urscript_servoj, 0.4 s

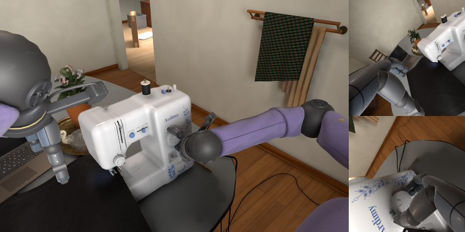R joints 102 34 -91 107 37 -89 -118, 665 -190 184, 100 0 -10, -9 -37 -92, 57, tips 17 5 106, 26 77 107, 7 77 107. L joints 131 33 -78 96 83 -98 62, 559 145 385, 0 0 -100, -100 0 0, 83, tips 17 11 104, 26 -92 107, 7 -92 107. Torso joints 204. Camera 204 178 643, 66 -52 -54, -64 -77 -3
servoj([1.7720, 0.5918, -1.5875, 1.8625, 0.6544, -1.5506, -2.0546]) # right
rq_move(80) # right
set_thumb([0.017, 0.005, 0.106]) # right
set_index([0.026, 0.077, 0.107]) # right
set_middle([0.007, 0.077, 0.107]) # right
servoj([2.2833, 0.5748, -1.3610, 1.6758, 1.4464, -1.7052, 1.0789]) # left
rq_move(0) # left
set_thumb([0.017, 0.011, 0.104]) # left
set_index([0.026, -0.092, 0.107]) # left
set_middle([0.007, -0.092, 0.107]) # left
set_torso([0.204])

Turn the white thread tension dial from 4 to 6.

servoj([1.7717, 0.5946, -1.5859, 1.8724, 0.6573, -1.5550, -2.0501]) # right
rq_move(61) # right
set_thumb([0.017, 0.001, 0.106]) # right
set_index([0.026, 0.079, 0.107]) # right
set_middle([0.007, 0.079, 0.107]) # right
